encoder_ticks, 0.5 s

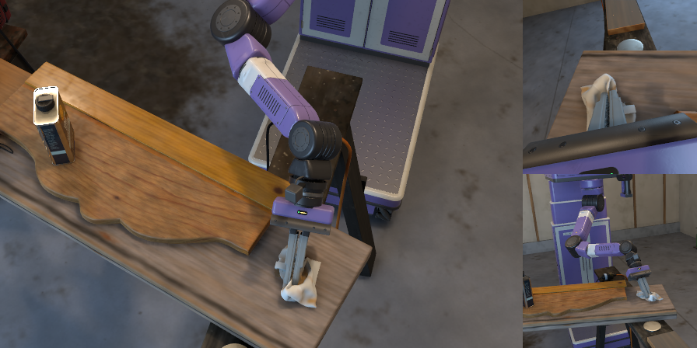R joints 40 58 -83 92 -156 62 48, 1027 63 816, 74 7 -67, 10 -100 1, 3. Torso joints 352. Camera 1563 177 1959, -54 -17 -83, -30 95 0
2509,2707,1102,3094,270,2757,2599,3,352

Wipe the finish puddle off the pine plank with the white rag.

2498,2703,1101,3095,266,2762,2606,5,352
